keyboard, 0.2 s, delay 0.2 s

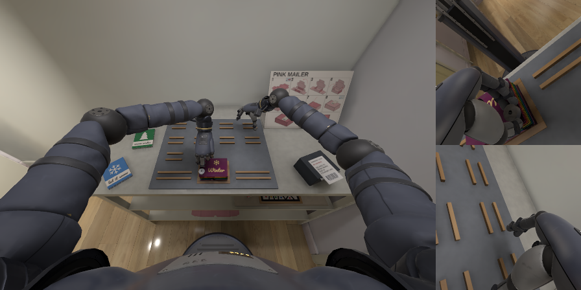R 149 526 556, -2 100 1, -71 -2 71, 95, tips 16 -9 124, 24 102 126, 7 102 126, -10 40 66, -21 39 59. L -68 545 343, 1 100 0, 4 0 100, 19, tips 17 -29 124, 24 -63 126, 6 -64 125, -10 -42 58, -22 -41 52. Base. Head 0 52. Camera 615, 0 79 61, 100 0 0

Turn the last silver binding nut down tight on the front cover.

R> x1 L> w1 e20 x15 little 0 -1 -1
